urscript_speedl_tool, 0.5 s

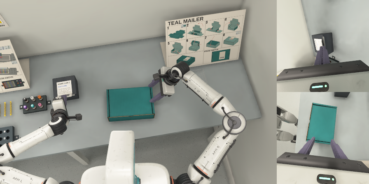R 64 1286 517, -42 91 -3, -7 0 100, 71. L -379 1325 506, -13 65 75, 12 76 -64, 0. Base. Camera 1427, 0 93 38, 100 0 0

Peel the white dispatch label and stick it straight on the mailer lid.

speedl(in_tool([0.000, 0.000, 0.000, 0.00, 0.00, 0.00]), a=5) # right
rq_move(115) # right
speedl(in_tool([0.005, -0.098, -0.040, 0.00, 0.00, 0.00]), a=5) # left
rq_move(255) # left
set_base([0.000, 0.000, 0.000])
